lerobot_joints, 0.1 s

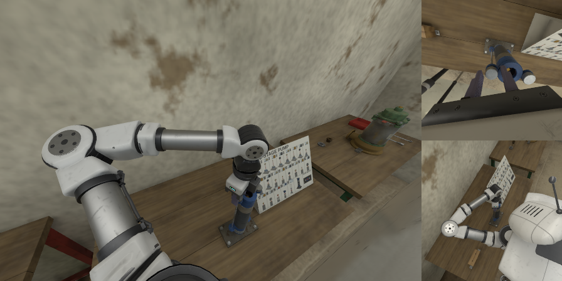R joints -24 109 73 138 65 87 -140, 432 -232 311, 0 0 -100, 41 -91 0, 39. Torso joints 671. Base. Camera 248 -38 736, 71 -35 -61, -44 -90 0
{"j1.pos": -23.7, "j2.pos": 108.6, "j3.pos": 72.7, "j4.pos": 137.6, "j5.pos": 64.8, "j6.pos": 87.4, "j7.pos": -140.2, "grip.pos": 35, "t1.pos": 671.2, "forward.pos": 0.0, "left.pos": 0.0, "turn_left.pos": 0.0}

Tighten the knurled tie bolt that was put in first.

{"j1.pos": -24.3, "j2.pos": 111.9, "j3.pos": 73.8, "j4.pos": 137.4, "j5.pos": 63.3, "j6.pos": 84.7, "j7.pos": -156.3, "grip.pos": 0, "t1.pos": 671.0, "forward.pos": 0.0, "left.pos": -0.1, "turn_left.pos": 0.0}
